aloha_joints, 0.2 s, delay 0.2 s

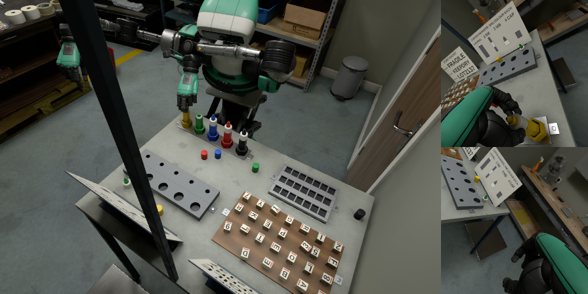R joints 135 75 -88 86 103 -84 -12, 548 -408 1062, 0 0 -100, 90 43 0, 17, tips 15 24 124, 15 69 125, 6 43 74, -10 40 66, -22 39 60. L joints 144 12 -96 116 92 -92 116, 398 -60 968, 0 1 -100, -97 -25 0, 20, tips 16 -29 124, 24 -64 125, 6 -64 124, -10 -40 62, -21 -40 56. Torso joints 138. Base. Camera 1084 399 1639, -61 -26 -75, -43 90 3
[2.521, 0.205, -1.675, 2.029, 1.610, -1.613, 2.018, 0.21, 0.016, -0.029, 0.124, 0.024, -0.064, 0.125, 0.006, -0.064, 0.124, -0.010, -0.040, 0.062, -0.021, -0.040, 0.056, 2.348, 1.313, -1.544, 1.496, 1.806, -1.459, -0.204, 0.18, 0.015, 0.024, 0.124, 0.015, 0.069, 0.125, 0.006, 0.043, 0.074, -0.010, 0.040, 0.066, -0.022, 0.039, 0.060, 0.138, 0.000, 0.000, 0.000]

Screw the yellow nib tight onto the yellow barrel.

[2.345, 0.525, -1.593, 2.195, 1.473, -1.205, 1.161, 0.06, 0.017, -0.045, 0.119, 0.022, -0.053, 0.122, 0.006, -0.056, 0.122, -0.010, -0.040, 0.059, -0.021, -0.040, 0.053, 2.347, 1.313, -1.545, 1.495, 1.805, -1.459, -0.205, 0.18, 0.015, 0.024, 0.124, 0.015, 0.069, 0.125, 0.006, 0.044, 0.075, -0.010, 0.040, 0.065, -0.021, 0.039, 0.060, 0.138, 0.000, 0.000, 0.000]
